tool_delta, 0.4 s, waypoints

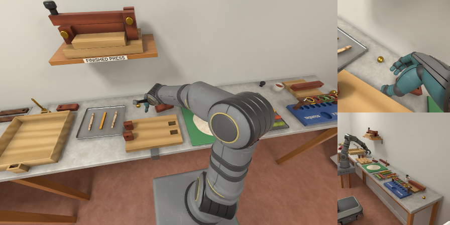R -118 513 468, -28 96 -4, -14 0 99, 38, tips 13 14 104, 18 64 105, 4 64 105. Base. Head -10 50. Camera 630, 0 77 64, 100 0 0

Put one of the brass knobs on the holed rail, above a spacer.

R533550525510480449500t500500500i500500500m500500500 B500500500 E500500
